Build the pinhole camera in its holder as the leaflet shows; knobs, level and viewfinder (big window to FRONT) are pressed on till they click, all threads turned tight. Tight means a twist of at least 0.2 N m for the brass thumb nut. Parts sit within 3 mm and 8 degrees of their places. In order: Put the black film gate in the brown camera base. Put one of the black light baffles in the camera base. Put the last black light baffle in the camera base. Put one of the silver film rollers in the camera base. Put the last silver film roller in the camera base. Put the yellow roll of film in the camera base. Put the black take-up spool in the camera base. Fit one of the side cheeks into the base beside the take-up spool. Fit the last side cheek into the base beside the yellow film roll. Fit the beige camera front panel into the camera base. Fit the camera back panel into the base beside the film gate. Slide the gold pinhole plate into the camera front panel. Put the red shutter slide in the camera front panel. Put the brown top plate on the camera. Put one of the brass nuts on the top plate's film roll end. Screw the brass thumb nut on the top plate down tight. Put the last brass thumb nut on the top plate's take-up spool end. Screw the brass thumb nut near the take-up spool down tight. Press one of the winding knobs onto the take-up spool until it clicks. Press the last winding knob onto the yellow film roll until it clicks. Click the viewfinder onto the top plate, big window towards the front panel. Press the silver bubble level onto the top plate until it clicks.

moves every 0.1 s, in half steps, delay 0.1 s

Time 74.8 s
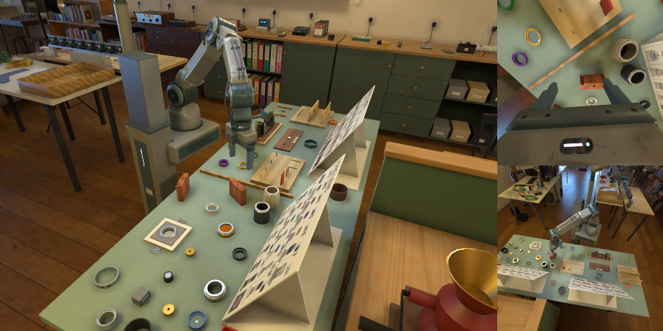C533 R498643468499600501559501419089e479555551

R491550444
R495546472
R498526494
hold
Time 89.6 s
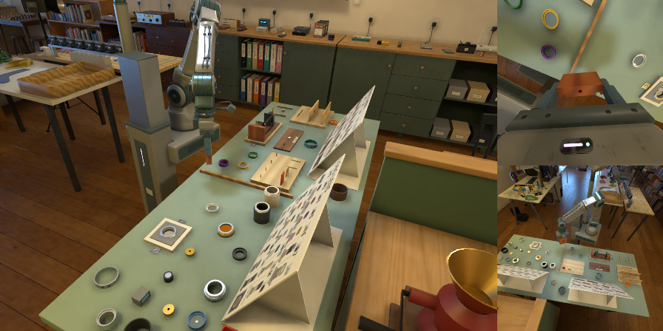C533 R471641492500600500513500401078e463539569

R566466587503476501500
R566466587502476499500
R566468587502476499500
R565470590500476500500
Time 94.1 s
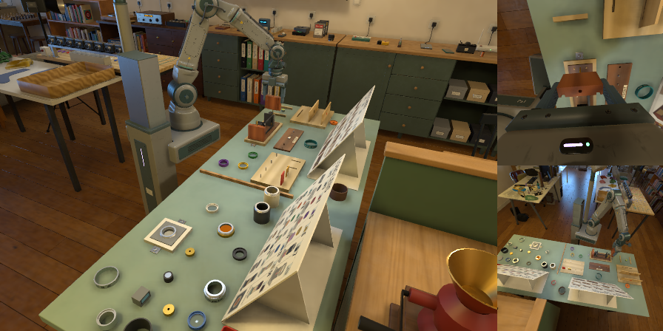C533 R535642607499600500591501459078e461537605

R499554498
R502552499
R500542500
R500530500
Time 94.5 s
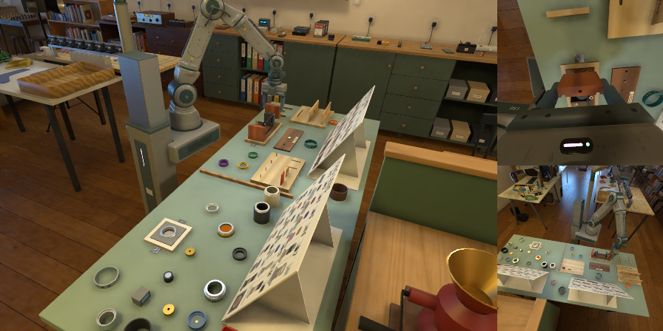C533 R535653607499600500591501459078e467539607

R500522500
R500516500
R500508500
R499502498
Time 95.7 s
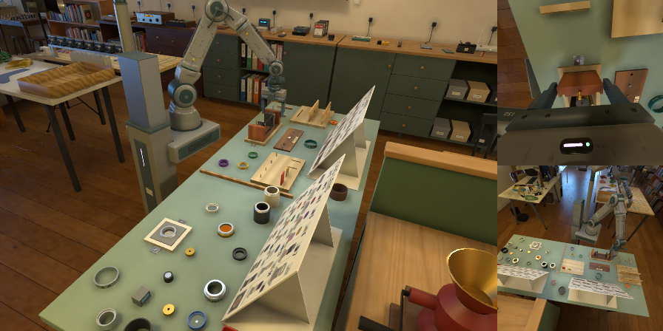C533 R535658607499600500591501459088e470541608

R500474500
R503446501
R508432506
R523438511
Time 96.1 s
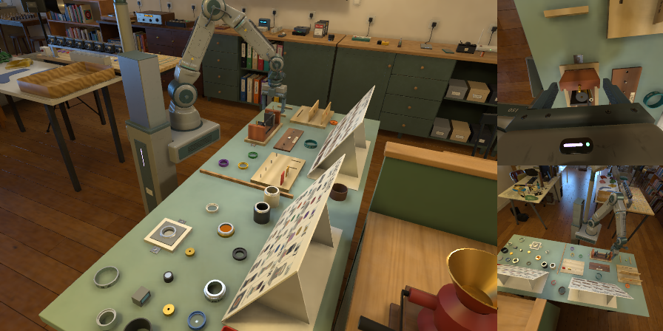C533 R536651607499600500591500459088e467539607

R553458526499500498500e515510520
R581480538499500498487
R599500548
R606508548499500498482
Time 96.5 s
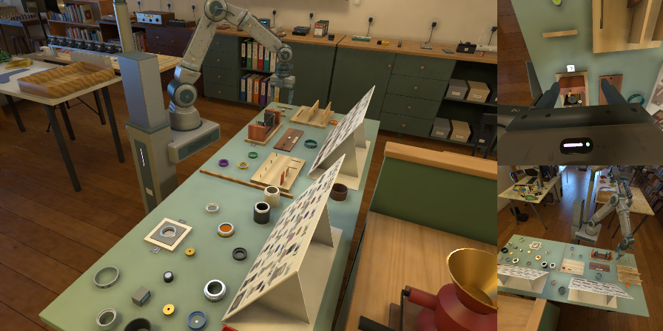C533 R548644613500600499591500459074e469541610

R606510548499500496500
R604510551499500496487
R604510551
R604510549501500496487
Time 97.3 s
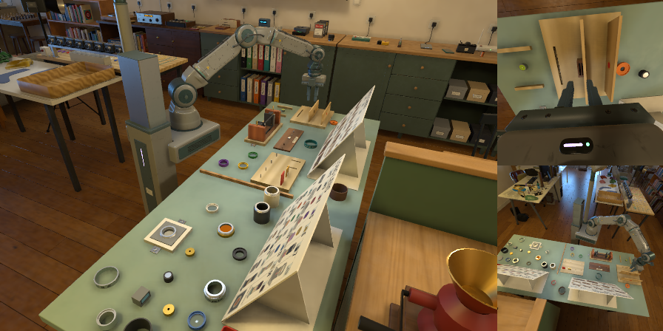C533 R589648632503600498591496459024e501569621

R510518505
hold
hold
R500500500
hold
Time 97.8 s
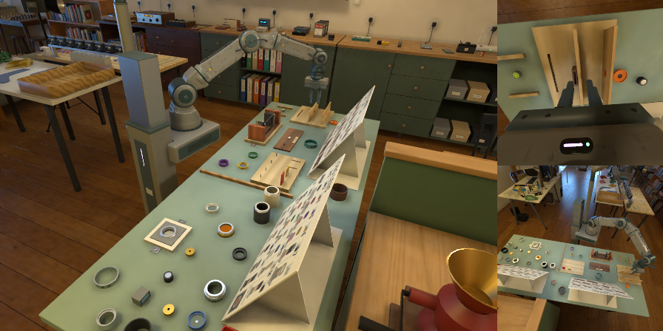C533 R592652633504600498591496459024e505575622

hold
R500514500
R499530498
R499538498
R499532498
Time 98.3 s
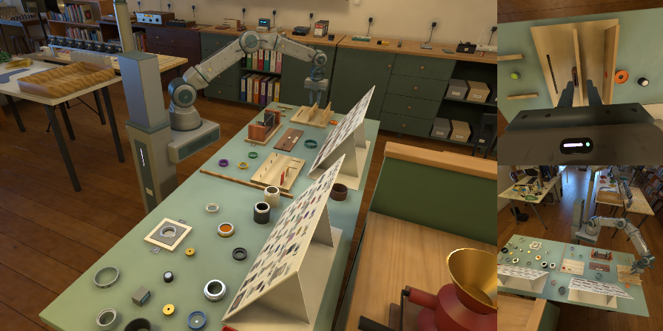C533 R592655633504600498591496459024e505576622

R500518500
hold
hold
R500498500500500500476
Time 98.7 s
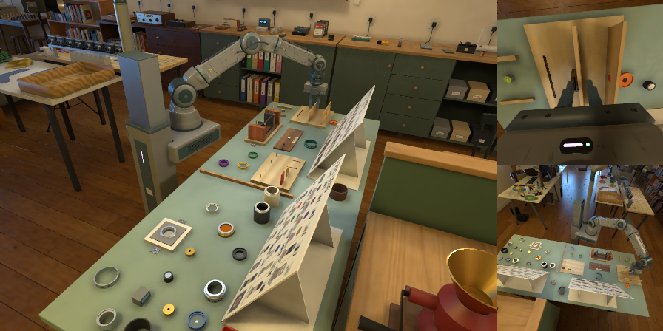C533 R592659633504600498591496459024e506577622

hold
hold
hold
hold
hold
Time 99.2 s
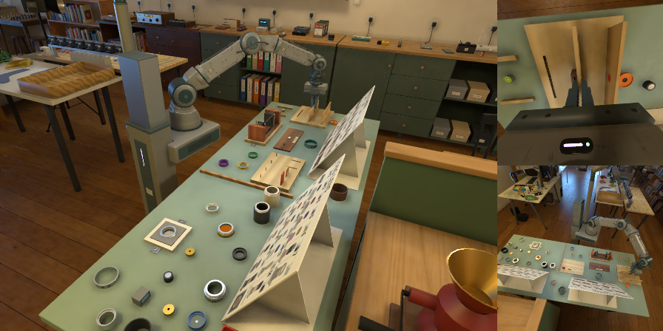C533 R592659633504600498591496459005e506577622

R499474498
R494446496
R473424482
R447424470
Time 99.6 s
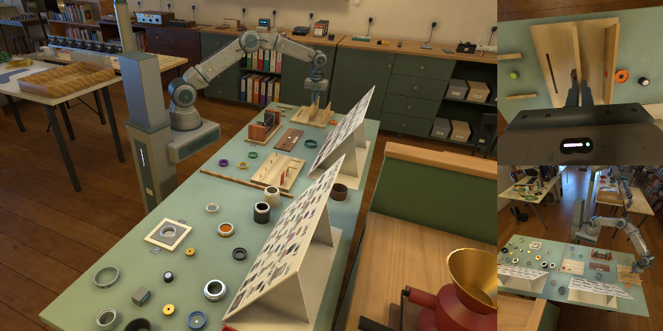C533 R591652632504600498591496459005e505575622

R425434456e432414486
R414450447499500503500
R408466443
R405474440501500504500
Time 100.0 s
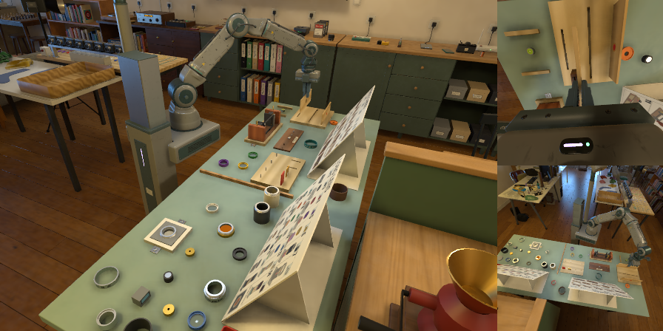C533 R576640623504600498591496459005e491558618

R403478441
R403478441
R403478441499500503500
R403478441499498504500
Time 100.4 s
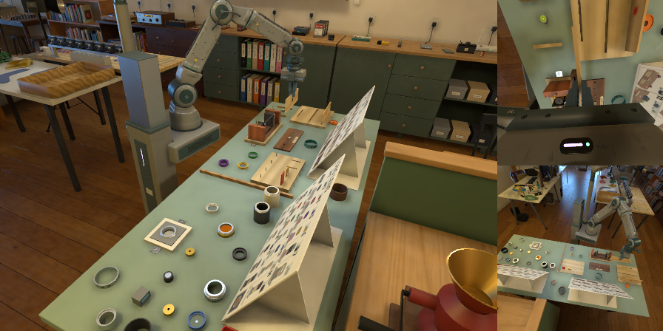C533 R556635611503600499591497458005e475544611

R403478441
R405480440
R403482441499500503500
R406488442
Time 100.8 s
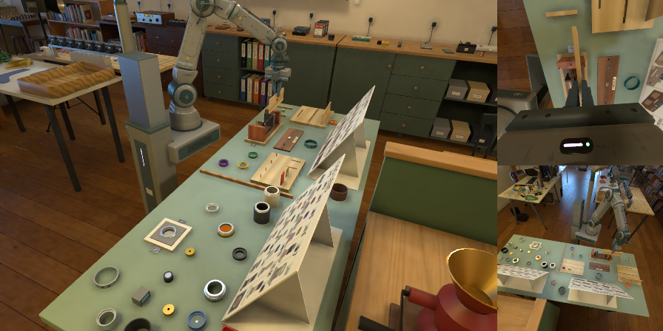C533 R536631599501600499591498459005e458535602

R414504447501500504500
R429524455
R456536471
R480538486
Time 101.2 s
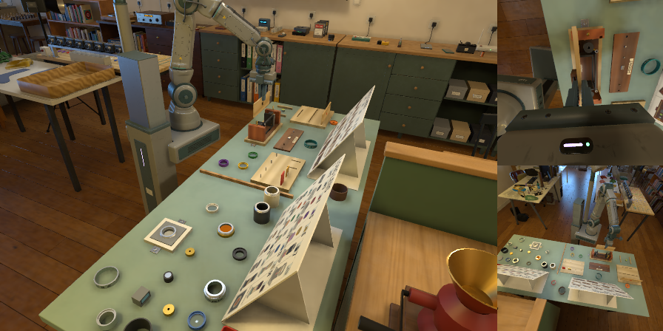C533 R519634589500600500591500459005e444531594

R495526498
R500510500
hold
hold
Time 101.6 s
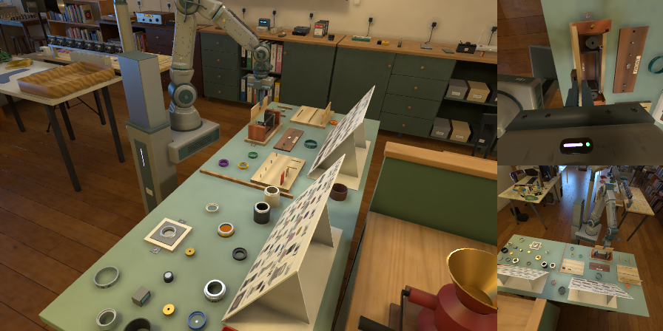C533 R518638588499600500591501459005e445532594

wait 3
R502502499500502500500
hold
R502502499
hold
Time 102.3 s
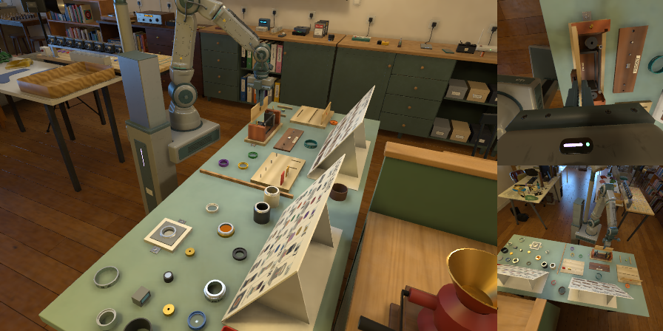C533 R518638588499600500591501459005e445532594

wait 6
R500502500
R500506500
R500510500
R500510500
R498508501
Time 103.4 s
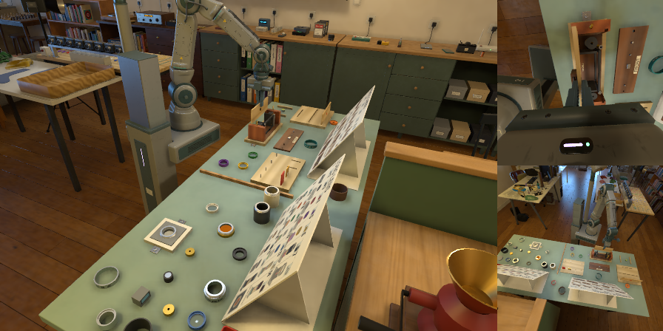C533 R518639588500600500591500459005e446532594

R500506500
R500506500
hold
hold
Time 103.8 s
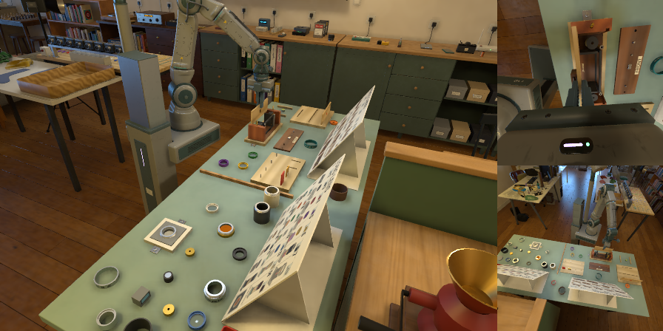C533 R518641588499600500591501459005e447532595

hold
R500520500
R500538500
R499552498
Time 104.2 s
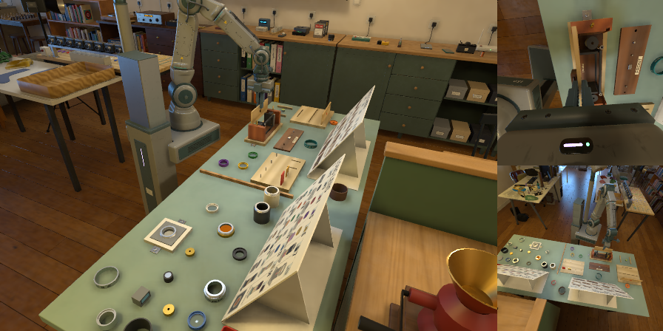C533 R518642588500600500591500459005e448532595

R499550498
R500542500
R500530500
R500522500
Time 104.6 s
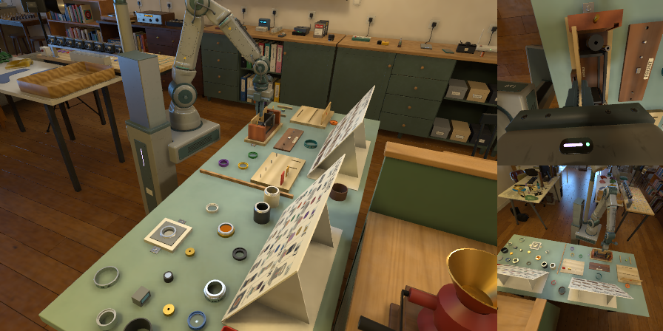C533 R518652588499600500591501459005e455534598

R500516500
R500510500
hold
hold
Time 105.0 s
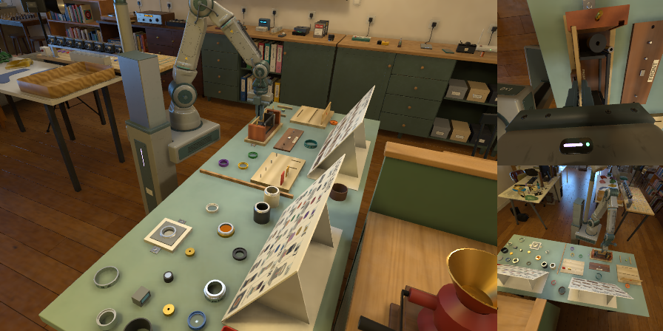C533 R518656588499600500591501459005e457535598

R500500500
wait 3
R500500500500500500510
R500500500500500500509
hold
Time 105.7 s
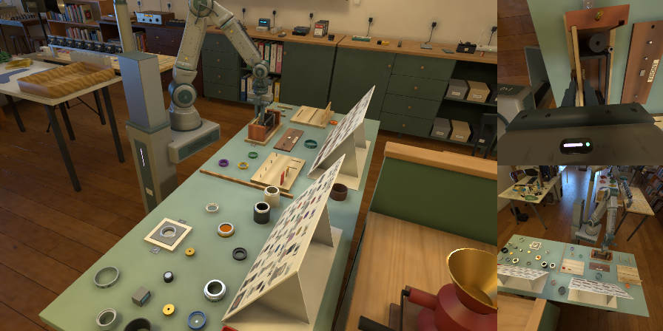C533 R518656588499600500591501459015e457535598

hold
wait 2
R500480500
R505462502
R523458507
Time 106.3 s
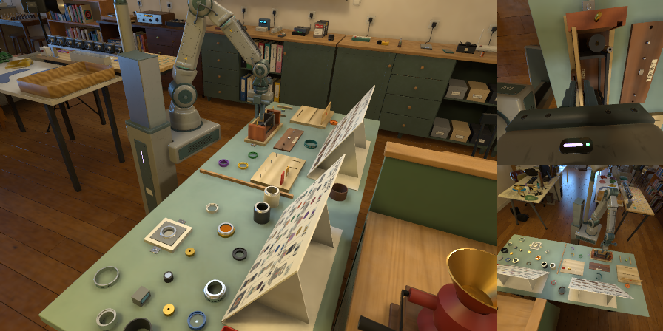C533 R518653588499600500591501459014e456534598

R549468513
R577484522
R596494526
R603500528
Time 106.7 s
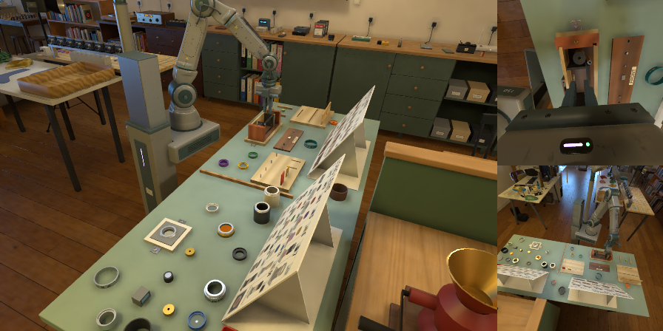C533 R530648591499600500591501459014e459535599

R605500527500500500503
R604500525
R605500527
R603500528
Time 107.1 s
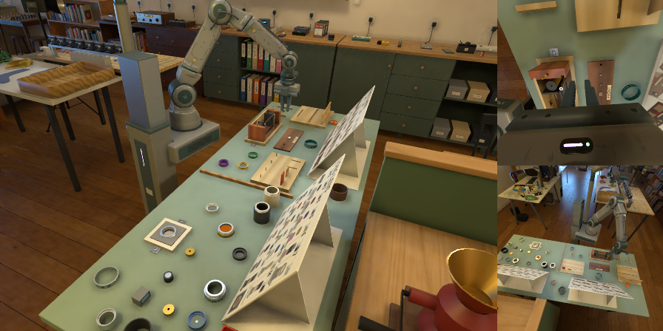C533 R551648596499600500591501459017e475543605

R603500528501500497504
R602500526
R605500527
R605500527
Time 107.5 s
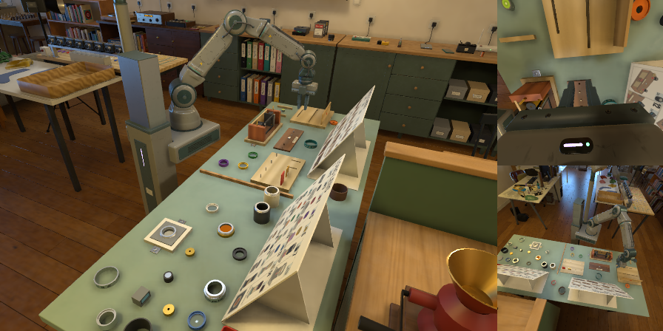C533 R573647602499600500591501459021e490554608

R603502528499500498503
R596504526
R586508521
R558518514
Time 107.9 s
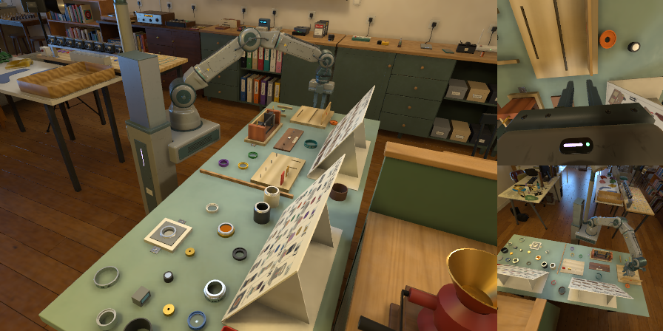C533 R593648607499600499591500458024e506571609

R530524507
R510516503
hold
R500500500500500500500
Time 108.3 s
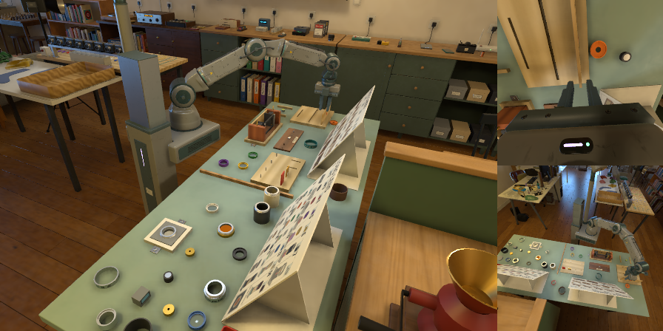C533 R599651609500600499591500458024e512581608

hold
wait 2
R500518500
R500534500
R498542501
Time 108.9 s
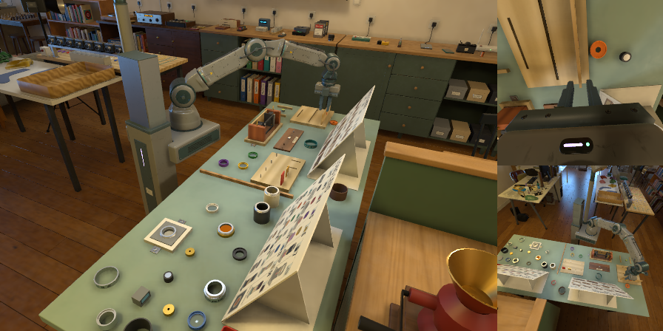C533 R599652608500600499591500458024e512582609

R500534500
R498522501
hold
R500500500
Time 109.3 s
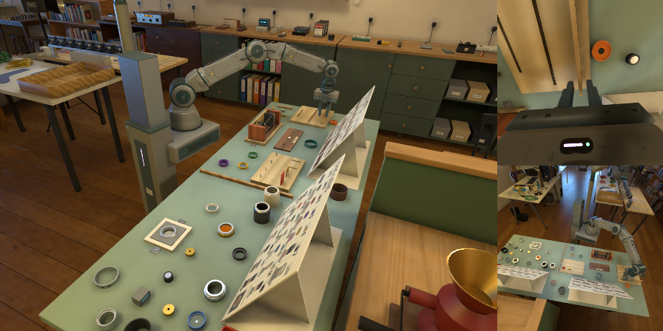C533 R599660609499600499591500458024e513583609

hold
R500500500500500500476
R500500500
hold
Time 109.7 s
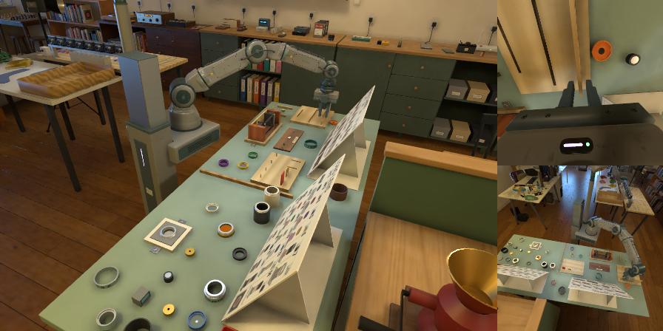C533 R599660609500600499591500458007e513583609

hold
hold
hold
R499474498
R494446496
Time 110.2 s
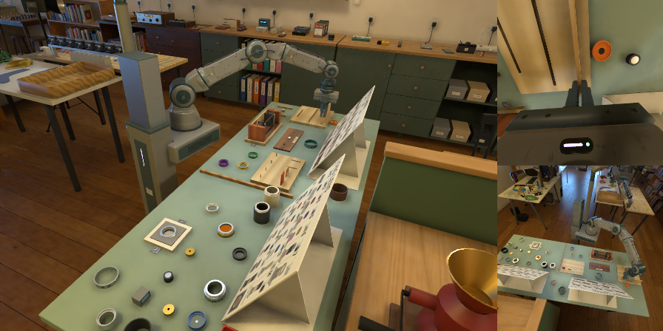C533 R599660609499600499591500458005e513583609

R473426484
R447428470e453422497
R425440456e435406497
R412456448
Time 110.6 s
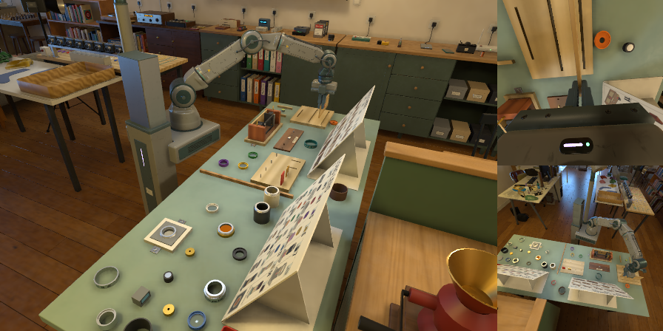C533 R592646604500600500591500458005e507573608

R406470444
R406478442
R404482442
R403484441
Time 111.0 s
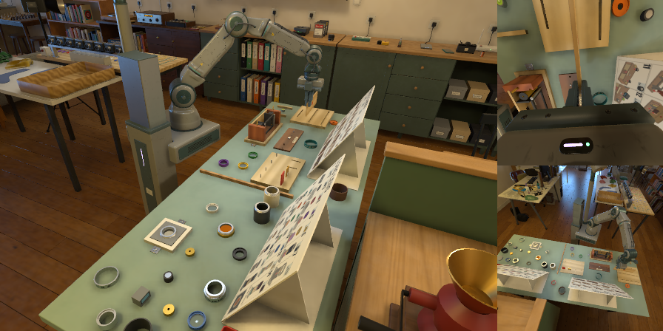C533 R573640593500600500591500458005e492555605

R403482441
R404482442
R404482442
R404482442
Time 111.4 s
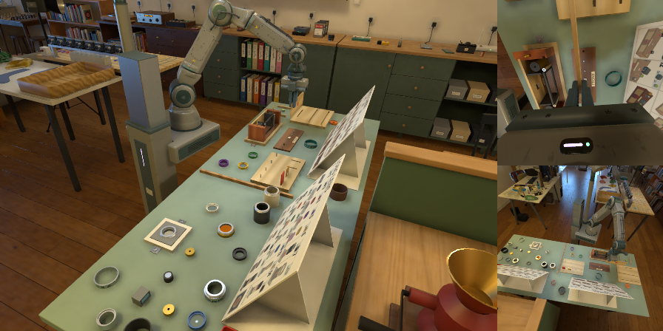C533 R553637581500600500591500459005e477543600

R404482442
R406486442
R411496446
R425510454
